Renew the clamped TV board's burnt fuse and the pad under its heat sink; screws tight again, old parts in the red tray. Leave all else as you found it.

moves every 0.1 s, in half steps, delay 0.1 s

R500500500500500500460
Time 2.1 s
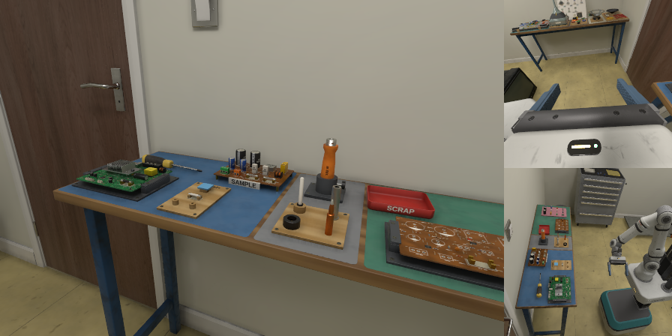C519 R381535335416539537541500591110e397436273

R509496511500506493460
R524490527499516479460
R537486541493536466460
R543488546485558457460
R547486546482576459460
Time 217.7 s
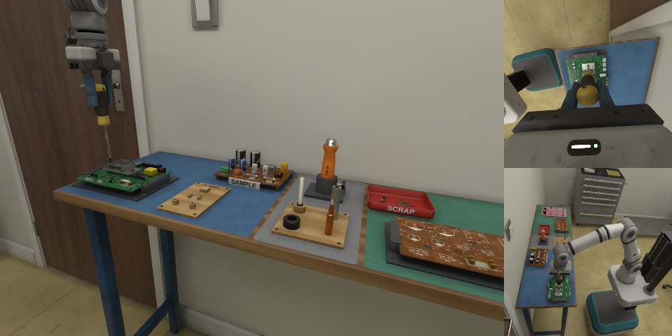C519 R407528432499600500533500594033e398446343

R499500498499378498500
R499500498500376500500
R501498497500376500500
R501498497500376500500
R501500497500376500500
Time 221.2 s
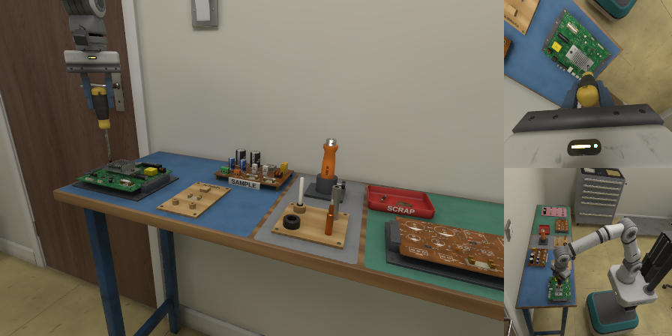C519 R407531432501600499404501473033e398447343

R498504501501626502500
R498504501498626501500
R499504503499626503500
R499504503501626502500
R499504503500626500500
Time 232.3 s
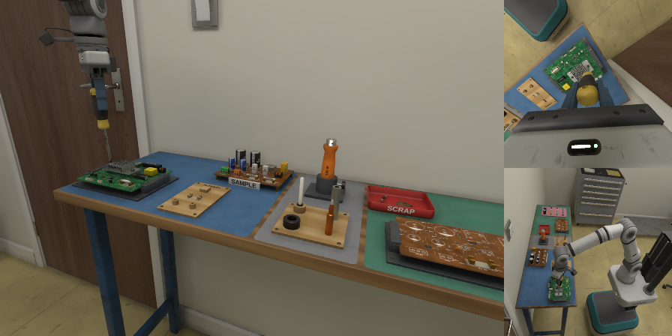C519 R407531432500600499449501586033e398447344

R501504502501626502500
R501504502501620502500
R501504502500580500500
R501504502500534500500
hold
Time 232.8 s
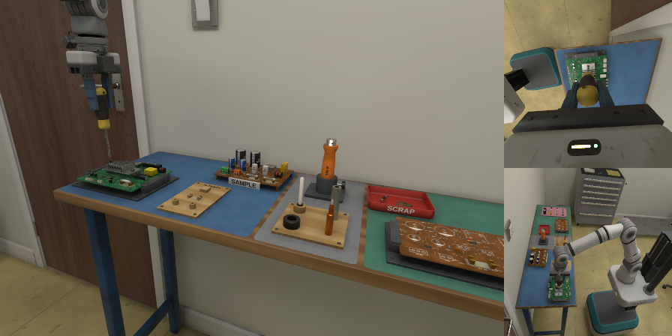C519 R407531432499600500542500591033e398447344

hold
R500492500500498500500
R500484500500484500500
R499482498500446500500
R498490497500406500500
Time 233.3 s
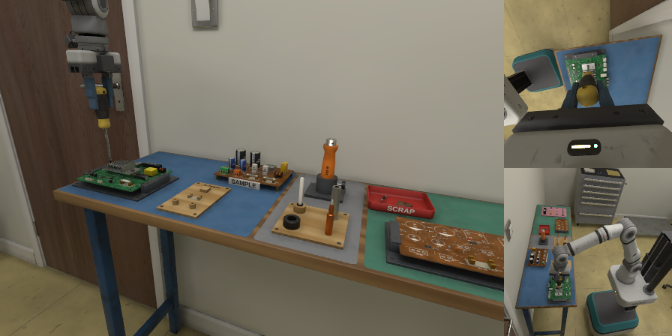C519 R407530433499600500540501592033e398447344

R499498498500382500500
R499500498500378500500
R501500497500378500500
R501500497499378498500
R501500497499378498500
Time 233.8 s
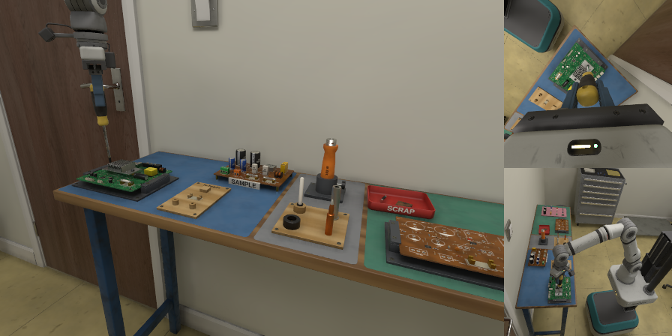C519 R407529432499600499448500585033e398447343

R501498497500378500500
R502498499500378500500
R503498498500378500500
R502500499500376500500
R502500499500376500500
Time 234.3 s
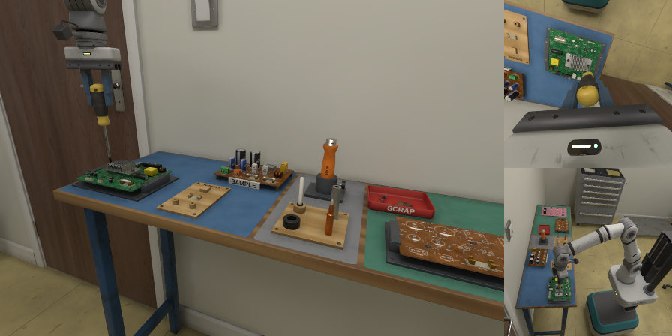C519 R407529432501600499400501494033e398446343

R503500501500378500500
R503498501502378499500
R503498501502378499500
R501498502500378500500
R501500502500378500500
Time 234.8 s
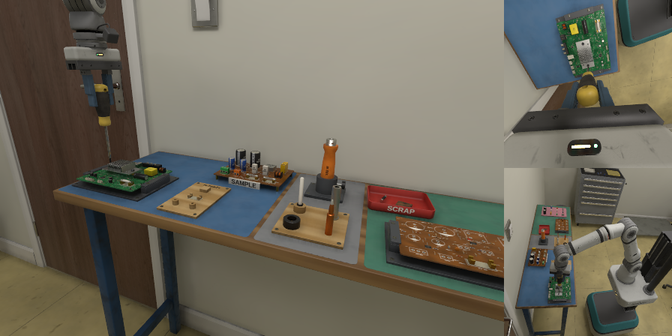C519 R408529432501600500459501409033e398446342

R501500502500376500500
R500498500502376499500
R499498503502378499500
R499502503500378500500
R498506501500386500500
